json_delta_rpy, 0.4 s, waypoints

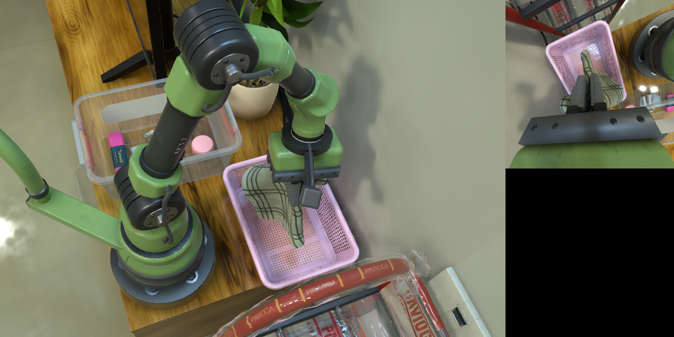R 128 -172 200, -27 -16 -95, -54 84 2, 8. Camera -228 -199 888, 46 13 -88, 41 -91 8

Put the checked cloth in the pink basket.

{"arm": {"position": {"x": 2.1, "y": -10.2, "z": -106.1}, "rotation": {"roll": 5.4, "pitch": 3.6, "yaw": -9.3}, "grip": 0.05}}
